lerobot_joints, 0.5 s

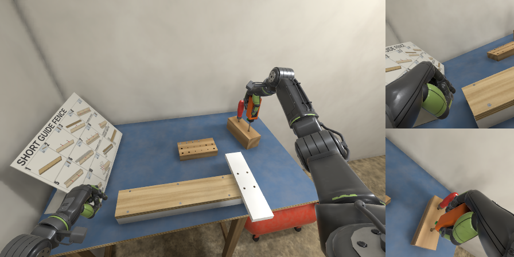R joints 58 49 -15 47 47 -70 -12, 597 -590 1000, 1 -1 -100, 98 -21 1, 35, tips 17 21 124, 22 71 125, 4 71 125, -12 70 122, -28 67 110. L joints 15 30 -31 110 31 -38 24, 507 73 908, 30 -47 -83, -85 26 -46, 0, tips 21 -44 80, 17 -48 124, 6 -44 75, -10 -40 66, -22 -38 59. Torso joints 466. Base. Camera 100 -42 1447, 69 -35 -63, -45 -89 0
{"right_j1.pos": 57.8, "right_j2.pos": 48.7, "right_j3.pos": -15.2, "right_j4.pos": 47.5, "right_j5.pos": 46.5, "right_j6.pos": -69.6, "right_j7.pos": -12.0, "right_grip.pos": 36, "right_thumb_x.pos": 16.5, "right_thumb_y.pos": 21.5, "right_thumb_z.pos": 124.0, "right_index_x.pos": 21.9, "right_index_y.pos": 71.0, "right_index_z.pos": 125.4, "right_middle_x.pos": 3.9, "right_middle_y.pos": 71.5, "right_middle_z.pos": 125.2, "right_ring_x.pos": -12.2, "right_ring_y.pos": 70.4, "right_ring_z.pos": 121.5, "right_little_x.pos": -27.9, "right_little_y.pos": 67.4, "right_little_z.pos": 109.5, "left_j1.pos": 14.6, "left_j2.pos": 30.2, "left_j3.pos": -30.5, "left_j4.pos": 110.0, "left_j5.pos": 31.1, "left_j6.pos": -37.7, "left_j7.pos": 23.7, "left_grip.pos": 0, "left_thumb_x.pos": 21.2, "left_thumb_y.pos": -44.3, "left_thumb_z.pos": 80.4, "left_index_x.pos": 17.4, "left_index_y.pos": -47.6, "left_index_z.pos": 124.1, "left_middle_x.pos": 6.1, "left_middle_y.pos": -43.6, "left_middle_z.pos": 74.7, "left_ring_x.pos": -9.8, "left_ring_y.pos": -40.2, "left_ring_z.pos": 66.4, "left_little_x.pos": -22.3, "left_little_y.pos": -38.5, "left_little_z.pos": 59.4, "t1.pos": 466.5, "forward.pos": 0.0, "left.pos": 0.0, "turn_left.pos": 0.0}

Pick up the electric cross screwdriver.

{"right_j1.pos": 65.0, "right_j2.pos": 49.3, "right_j3.pos": -16.3, "right_j4.pos": 48.0, "right_j5.pos": 44.9, "right_j6.pos": -76.2, "right_j7.pos": -11.6, "right_grip.pos": 20, "right_thumb_x.pos": 18.5, "right_thumb_y.pos": 68.4, "right_thumb_z.pos": 101.9, "right_index_x.pos": 20.2, "right_index_y.pos": 42.5, "right_index_z.pos": 115.4, "right_middle_x.pos": 4.8, "right_middle_y.pos": 56.6, "right_middle_z.pos": 120.3, "right_ring_x.pos": -11.3, "right_ring_y.pos": 63.4, "right_ring_z.pos": 119.5, "right_little_x.pos": -27.7, "right_little_y.pos": 68.1, "right_little_z.pos": 109.5, "left_j1.pos": 14.6, "left_j2.pos": 30.2, "left_j3.pos": -30.5, "left_j4.pos": 110.0, "left_j5.pos": 31.1, "left_j6.pos": -37.7, "left_j7.pos": 23.7, "left_grip.pos": 0, "left_thumb_x.pos": 21.7, "left_thumb_y.pos": -44.4, "left_thumb_z.pos": 80.0, "left_index_x.pos": 16.6, "left_index_y.pos": -47.2, "left_index_z.pos": 124.6, "left_middle_x.pos": 6.1, "left_middle_y.pos": -43.0, "left_middle_z.pos": 74.9, "left_ring_x.pos": -9.9, "left_ring_y.pos": -40.3, "left_ring_z.pos": 66.7, "left_little_x.pos": -21.8, "left_little_y.pos": -38.4, "left_little_z.pos": 60.1, "t1.pos": 466.5, "forward.pos": 0.0, "left.pos": 0.0, "turn_left.pos": 0.0}
